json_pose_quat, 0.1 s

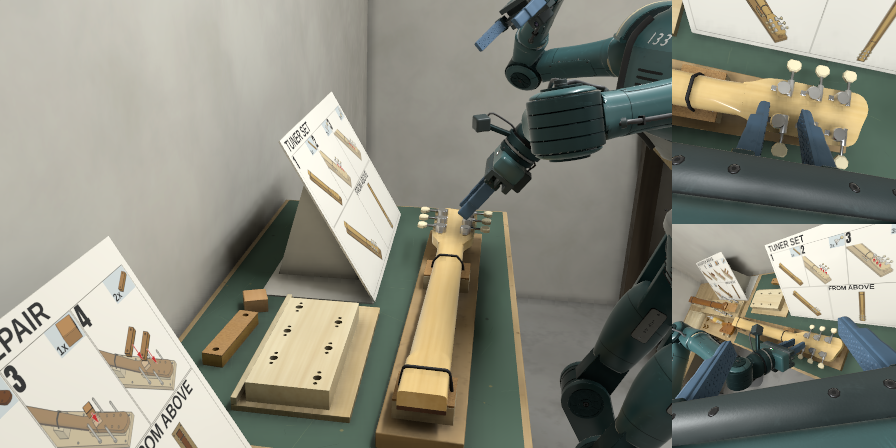R 366 -75 394, 56 66 -50, 51 -75 -43, 110. L 407 112 117, 60 -3 -80, -5 -100 0, 31. Base. Camera 418 1306 533, 17 -92 -35, -98 -18 -1
{"right": {"position": [0.366, -0.075, 0.394], "rotation": [0.321, -0.852, -0.152, -0.385], "gripper": 0.110}, "left": {"position": [0.407, 0.112, 0.117], "rotation": [0.009, 0.948, -0.024, 0.316], "gripper": 0.031}, "base": [0.000, 0.000, 0.000]}

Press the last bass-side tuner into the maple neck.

{"left": {"position": [0.402, 0.111, 0.144], "rotation": [0.008, 0.949, -0.024, 0.315]}}
